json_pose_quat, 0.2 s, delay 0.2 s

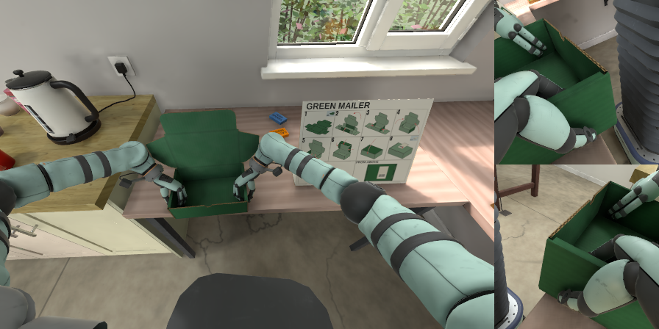R 409 37 848, -47 -11 -88, -21 98 -1, 5, tips 13 30 104, 18 47 105, 4 47 105. L 372 267 849, -47 -6 -88, -12 99 -1, 7, tips 13 -28 105, 17 -48 106, 4 -48 106. Base. Head 4 46. Camera 117 7 1407, 63 5 -78, 7 -100 -1
{"right": {"position": [0.409, 0.037, 0.848], "rotation": [0.246, 0.101, -0.964, 0.029], "gripper": 0.005, "thumb": [0.013, 0.030, 0.104], "index": [0.018, 0.047, 0.105], "middle": [0.004, 0.047, 0.105]}, "left": {"position": [0.372, 0.267, 0.849], "rotation": [0.246, 0.058, -0.967, 0.017], "gripper": 0.007, "thumb": [0.013, -0.028, 0.105], "index": [0.017, -0.048, 0.106], "middle": [0.004, -0.048, 0.106]}, "base": [0.000, 0.000, 0.000], "head": [0.073, 0.807]}

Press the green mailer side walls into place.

{"right": {"position": [0.434, 0.087, 0.849], "rotation": [0.137, 0.079, -0.987, 0.016], "gripper": 0.000, "thumb": [0.014, 0.043, 0.100], "index": [0.017, 0.039, 0.102], "middle": [0.004, 0.042, 0.102]}, "left": {"position": [0.403, 0.318, 0.848], "rotation": [0.136, 0.054, -0.989, 0.011], "gripper": 0.000, "thumb": [0.015, -0.045, 0.099], "index": [0.018, -0.040, 0.102], "middle": [0.004, -0.045, 0.104]}}
